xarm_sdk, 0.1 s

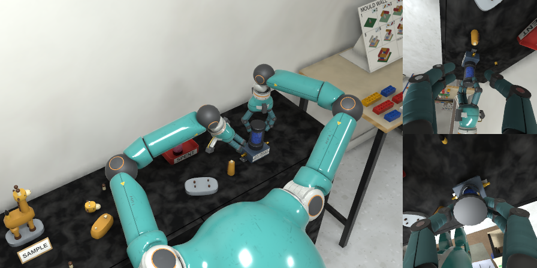R 458 -408 140, 0 0 -100, -35 -94 0, 47, tips 0 -32 145, 12 32 146, -12 31 146. L 408 -241 190, 15 -54 -83, 96 27 0, 54, tips 0 36 146, 12 -35 147, -12 -35 147. Base. Camera -506 548 1299, 60 -44 -67, -58 -82 1
right.set_servo_cartesian([458.2, -408.4, 139.6, 179.8, -0.2, -20.3])
right.set_gripper_position(314)
right.move_thumb(0.0, -32.4, 145.2)
right.move_index(11.5, 31.6, 146.2)
right.move_middle(-11.5, 31.0, 146.3)
left.set_servo_cartesian([407.9, -241.1, 190.0, -179.9, 33.8, 105.7])
left.set_gripper_position(361)
left.move_thumb(0.0, 35.9, 145.6)
left.move_index(11.5, -35.0, 146.9)
left.move_middle(-11.5, -34.5, 146.5)
base.move(0.0, 0.0, 0.0)

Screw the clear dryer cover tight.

right.set_servo_cartesian([458.8, -409.7, 139.6, 180.3, -0.1, -46.3])
right.set_gripper_position(215)
right.move_thumb(0.0, -5.6, 136.3)
right.move_index(11.5, 10.7, 141.2)
right.move_middle(-11.5, 10.1, 141.4)
left.set_servo_cartesian([408.0, -241.5, 190.0, -179.9, 33.8, 105.7])
left.set_gripper_position(365)
left.move_thumb(0.0, 36.2, 145.6)
left.move_index(11.5, -35.8, 147.0)
left.move_middle(-11.5, -34.8, 146.5)
base.move(0.0, -0.1, 0.0)
